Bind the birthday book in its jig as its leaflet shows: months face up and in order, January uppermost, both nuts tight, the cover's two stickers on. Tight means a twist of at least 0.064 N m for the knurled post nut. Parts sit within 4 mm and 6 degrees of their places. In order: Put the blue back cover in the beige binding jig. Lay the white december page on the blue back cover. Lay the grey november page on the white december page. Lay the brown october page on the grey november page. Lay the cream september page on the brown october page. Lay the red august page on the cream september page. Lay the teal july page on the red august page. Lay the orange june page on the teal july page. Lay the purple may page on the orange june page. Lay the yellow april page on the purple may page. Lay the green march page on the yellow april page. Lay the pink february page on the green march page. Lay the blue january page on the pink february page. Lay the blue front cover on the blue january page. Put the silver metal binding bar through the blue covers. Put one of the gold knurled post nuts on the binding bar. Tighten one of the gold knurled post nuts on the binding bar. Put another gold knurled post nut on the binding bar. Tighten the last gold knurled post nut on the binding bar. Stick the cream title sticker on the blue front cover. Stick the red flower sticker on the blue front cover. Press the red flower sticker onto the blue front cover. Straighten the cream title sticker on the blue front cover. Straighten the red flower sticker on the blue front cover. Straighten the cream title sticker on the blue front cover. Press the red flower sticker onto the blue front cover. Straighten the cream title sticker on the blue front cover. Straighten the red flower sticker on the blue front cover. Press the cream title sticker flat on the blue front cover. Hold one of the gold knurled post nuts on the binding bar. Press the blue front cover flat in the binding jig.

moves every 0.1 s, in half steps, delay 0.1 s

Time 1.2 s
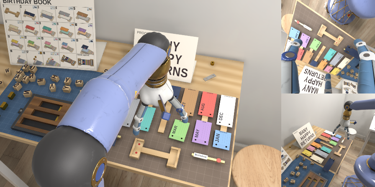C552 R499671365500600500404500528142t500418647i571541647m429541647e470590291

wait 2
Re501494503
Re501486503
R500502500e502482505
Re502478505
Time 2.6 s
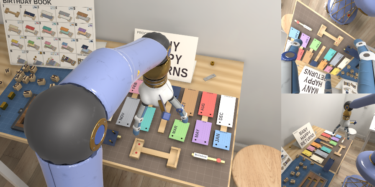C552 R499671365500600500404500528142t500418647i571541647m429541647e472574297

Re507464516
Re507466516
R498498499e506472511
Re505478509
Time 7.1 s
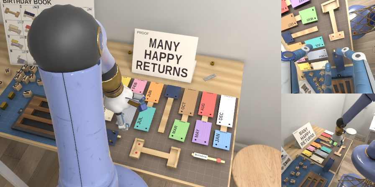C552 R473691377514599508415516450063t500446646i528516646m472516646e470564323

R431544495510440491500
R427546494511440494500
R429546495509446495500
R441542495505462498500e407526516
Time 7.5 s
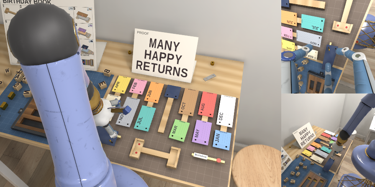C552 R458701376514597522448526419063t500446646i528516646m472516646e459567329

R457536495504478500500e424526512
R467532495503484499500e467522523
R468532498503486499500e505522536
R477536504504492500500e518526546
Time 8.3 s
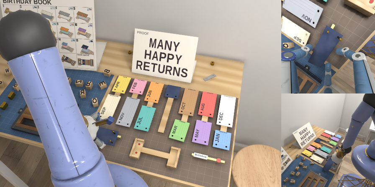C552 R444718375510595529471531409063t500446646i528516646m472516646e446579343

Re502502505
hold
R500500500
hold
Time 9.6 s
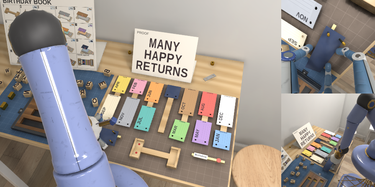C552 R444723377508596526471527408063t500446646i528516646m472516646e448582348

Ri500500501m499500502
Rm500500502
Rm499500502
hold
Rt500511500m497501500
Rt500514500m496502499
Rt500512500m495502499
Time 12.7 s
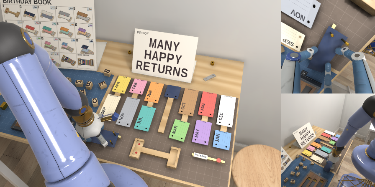C552 R444722377505599513470514406055t500457648i528515646m473515646e434583342

Rt500504499i500501500
Rt500491499
Ri500500499
Rt500491500m499502501
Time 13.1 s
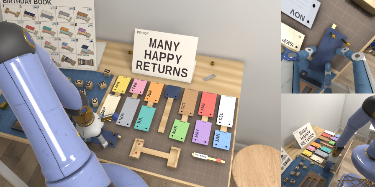C552 R444722377504599513470514406057t500454647i527516647m473515647e435584343

Rm498502500
hold
Ri500500501
hold
Rm499500501
Rm500500501
Rm501499501
Rm502498501
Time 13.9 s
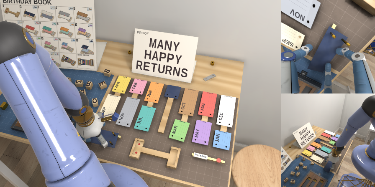C552 R444722377504599513470514406064t500445647i527516647m471517647e435584343

Rm502497500
hold
R503498503m502498499
R505494509m501500498
R504494510m500501499
R503500510m498502500
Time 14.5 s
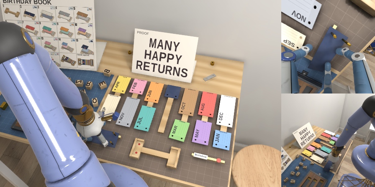C552 R445722378504599513470514406062t500445647i527516647m474514646e434583342

R502506505
R502508501
R499508497i501499500
R498508495i502499500m500501501
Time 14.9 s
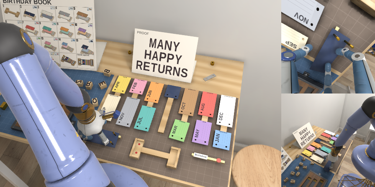C552 R445722379504599513470514406063t500445647i527516646m472515646e434584343

R496508490i503501501m500503502
R495508485i503503501m501505502
R496508483i503506502m501509502
R495506485i502508502m498510502
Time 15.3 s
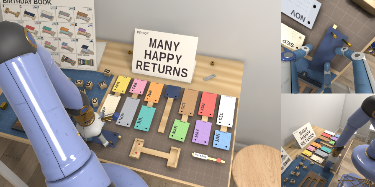C552 R445723377504599513470514406061t500445647i528514646m474513646e435584343

R494506482i501508502m496511502
R493506480
R493506480i499498500m496494500
R493506480
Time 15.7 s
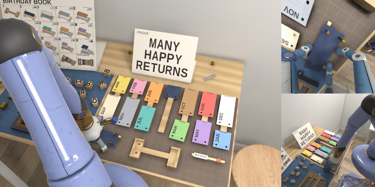C552 R444723374504599513470514406065t500445647i528518647m474520647e438583344

R493504484m495493500
Rm494498501
R497500497t500501499m495503501
R498494499t500502500m496508502
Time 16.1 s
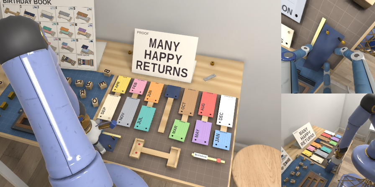C552 R443724371505599513470514406061t500445647i527513646m472511646e440582344

R500488500
R500480500t500500501m504503500
R500482500t500499500m504499499e469492470
Re483498484
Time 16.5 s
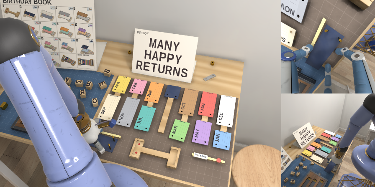C552 R443721371504599513470514406065t500446647i527515647m469518648e437581340

hold
hold
hold
hold
R498500504502500501500
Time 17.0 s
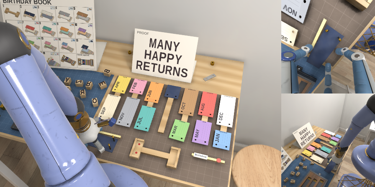C552 R443720371504599513470514406063t500446647i527515647m472516647e435580338

R498498510504500502500e503500503
R498498516506500500500e499500502
R498498521507500499500e507500505
R500496526507500499500e512500507
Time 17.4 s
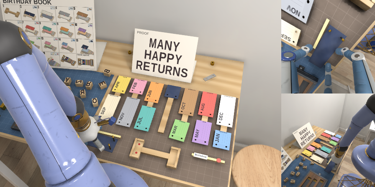C552 R442720373504599516470516406063t500446647i527516647m472516647e435580339

R502496527507502499500e514500508
R505496526506502496500e518500509
R508496523504504495500e518500509
R509496515500504496500e518500509
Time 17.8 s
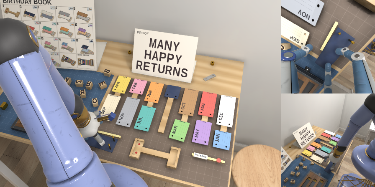C552 R443719378506598520469521407063t500446647i527516647m472516647e438580341

R506498507495504496500e519500508
R503498499493504497500e519500508
R499500491489502500500e520500508
R493500486486502503500e520500510
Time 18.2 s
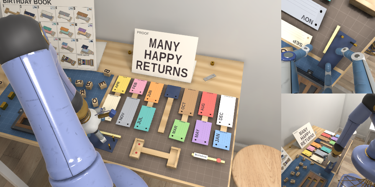C552 R444719380510598517467520408063t500446647i527516647m472516647e442580343

R485500483485502505500e518500509
R481500484486502507500e519500508
R480498485487500510500e517500507
R481498488489500511500e515500506
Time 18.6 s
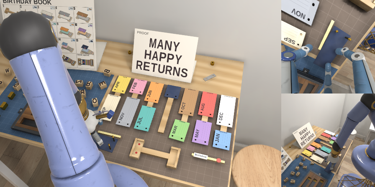C552 R441719376507600507465509407063t500446647i527516647m472516647e446580345

R482498491492500510500e513500505
R489498495493500506500e509500504
hold
R498500499
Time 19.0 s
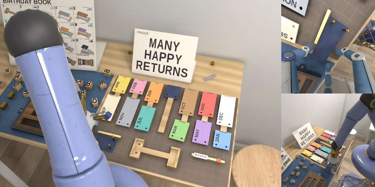C552 R438719374501600501465501406063t500446647i527516647m472516647e448580346

hold
hold
hold
R496510500
R494518500501500503500
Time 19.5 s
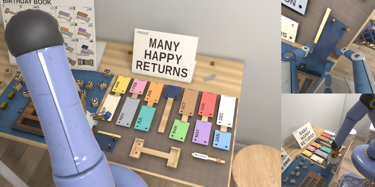C552 R437719374500600500465500406063t500446647i527516647m472516647e448580346

R496520500
R500518500
R501514498
R499508497
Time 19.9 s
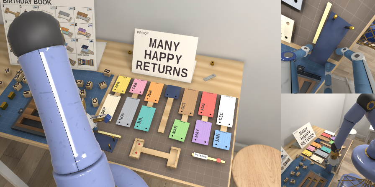C552 R436723374499600500465500406063t500446647i527516647m472516647e447583349

R497504492
R497502486500498500500
R499502482500492500500
R499500480500486500500m501500500
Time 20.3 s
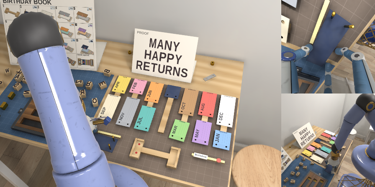C552 R436724373499600500465500406062t500446647i527514646m472516647e446584349

R502500479500484500500
R502500479500484500500
R501500481500482500500
R503502482500482500500
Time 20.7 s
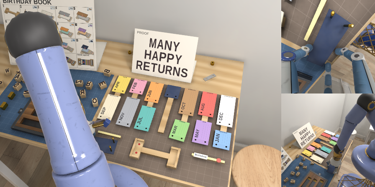C552 R436724368500600500476500403062t500445647i526515647m473516646e446583348

R502502484500484500500
R503500488500488500500
R500500494t500501500m499500500
R500498500500502500500
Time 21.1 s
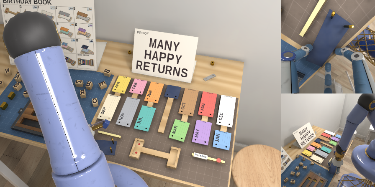C552 R437724365500600500488500401062t500445647i526515646m473516646e446582347

R500492504500506500500
R501484507500506500500
R512480507500496500500
R526480506500486500500
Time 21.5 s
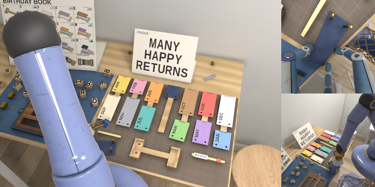C552 R437722365500600500486500401062t500446647i527515647m472516646e447581346

R531488504
R530496501
R518500503500498500500
hold
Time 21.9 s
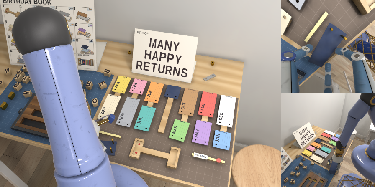C552 R442719366500600500492500400063t500446647i527516647m472516646e453579345

R500500500
hold
hold
hold
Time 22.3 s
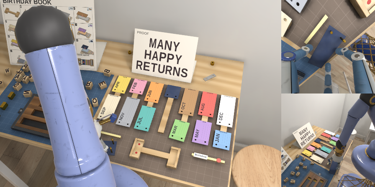C552 R443720366500600501493500400063t500446647i527516647m472516646e453579345

R503500493500504500500
R505502487498508499500
R504510491
R503516497
